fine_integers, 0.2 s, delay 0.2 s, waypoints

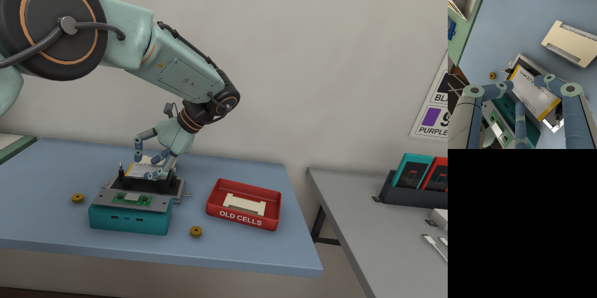R 535 -213 929, 9 60 -80, 3 -80 -60, 45, tips 0 -25 144, 31 13 146, -30 13 146. Camera -53 -348 1275, 90 -7 -44, -2 -99 12
53501,-21265,92860,-25004,10,-1186,4533,0,-2545,14396,3126,1282,14624,-3022,1267,14648

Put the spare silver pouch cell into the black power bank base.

53462,-21220,92668,-24512,36,-1189,3090,0,-2563,14381,1907,1121,14275,-1862,1116,14287
